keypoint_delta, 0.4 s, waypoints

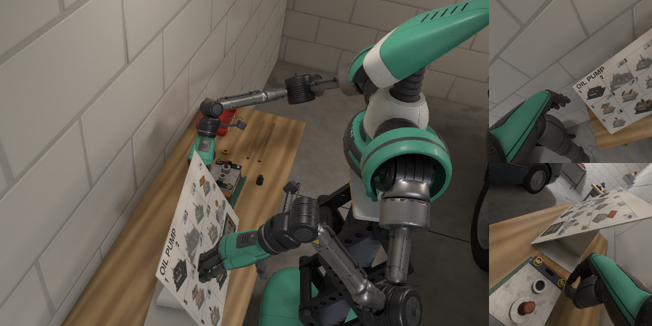R -15 1048 1079, -2 100 0, -14 0 -99, 0, tips 14 44 121, 17 53 124, 6 44 64, -10 41 58, -22 41 52. L 64 791 554, 0 100 0, 100 0 -9, 96, tips 15 12 123, 21 -106 124, 4 -106 125, -13 -107 122, -28 -104 102. Base. Camera 1132, 7 67 74, 99 -11 0

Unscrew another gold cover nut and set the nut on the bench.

R511500494488500496519500504t502506497i502490496m500500500r500501500l500500500 L504499499499500501499499501 B499500500
